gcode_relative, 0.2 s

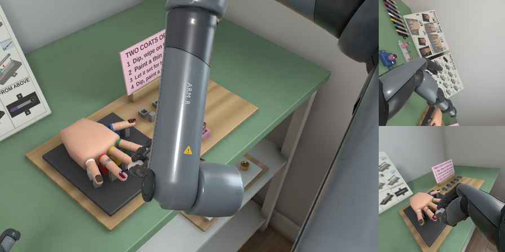R 427 -152 100, 69 15 -70, 23 -97 2, 8, tips 17 34 124, 24 58 125, 6 59 125, -14 43 56. L 441 168 267, 48 -86 15, -86 -43 28, 96, tips 17 13 122, 29 -106 123, 6 -107 125, -18 -107 121. Base. Camera 133 280 702, 31 -65 -69, -87 -49 8

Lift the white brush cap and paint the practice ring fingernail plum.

T1 G91 G1 X-2.8 Y0.6 Z0.1 A0.0 B0.0 C0.0 S0.0
